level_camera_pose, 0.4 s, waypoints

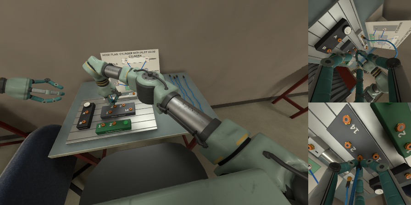R -252 469 425, 0 100 6, -86 3 -51, 7, tips 0 -12 145, 9 5 145, -11 6 146. L -461 344 368, 62 65 44, -24 -38 89, 44, tips 0 30 147, 26 -15 147, -26 -15 147. Base. Head -10 48. Camera 574, 0 75 67, 100 0 0
R437617356500600506414503449007t500500500i500500500m500500500 L385586342562565544476462589044t500500500i500500500m500500500 B500500500 E500500

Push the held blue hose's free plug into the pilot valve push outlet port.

R437617356500600506414503449000t500514493i482490488m519490488 Lm501500500
